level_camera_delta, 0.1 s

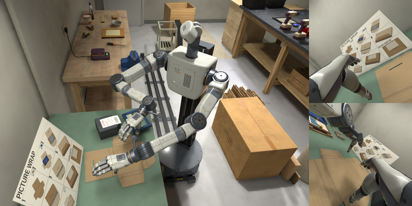R -101 935 809, -27 90 -34, -57 -43 -70, 96, tips 15 -12 123, 21 106 124, 4 106 125, -13 107 122, -28 104 102. L -204 927 587, -54 82 -17, 78 57 25, 96, tips 15 12 123, 21 -106 124, 4 -106 125, -13 -107 122, -28 -104 102. Camera 1900, 2 64 77, 100 -4 0

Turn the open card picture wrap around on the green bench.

R500509501t500500500 L500509501t500500500i500500500m500500500r500500500l500500500
